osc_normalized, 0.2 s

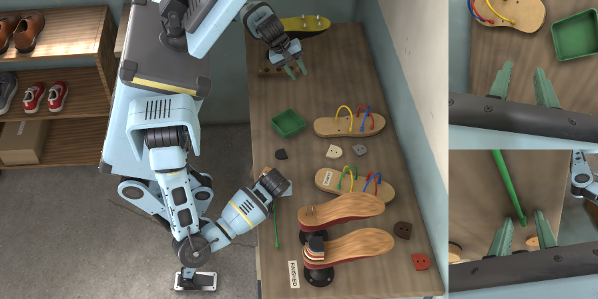R 347 -187 15, 1 46 -89, -100 1 0, 32. L 469 199 198, 47 -16 -87, -88 -1 -48, 33. Base. Camera 261 -1198 1440, -4 65 -76, 100 -2 -7

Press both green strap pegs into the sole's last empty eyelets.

[0.000, 0.003, 0.003, -0.004, 0.002, 0.000, 0.41, 0.000, 0.000, 0.000, 0.000, 0.000, 0.000, 0.39, 0.000, 0.000, 0.000]
